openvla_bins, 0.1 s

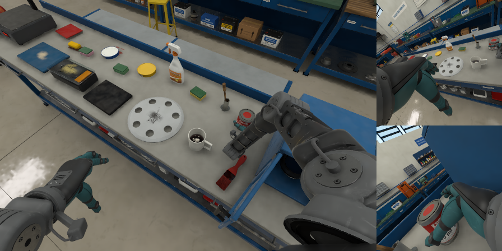R 321 -24 987, 5 -64 76, 99 -4 -10, 96, tips 15 -20 118, 21 114 119, 4 114 121, -13 115 117. L -221 143 454, 9 46 88, 10 88 -47, 96, tips 15 12 123, 21 -106 124, 4 -106 125, -13 -107 122. Base. Camera 1795, 0 -55 -83

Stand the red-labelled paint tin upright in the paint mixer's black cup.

128 124 135 128 128 128 255 128 130 129 128 126 129 128 126 129 128 126 129 128 128 128 128 128 128 255 128 128 128 128 128 128 128 128 128 128 128 128 128 128 128
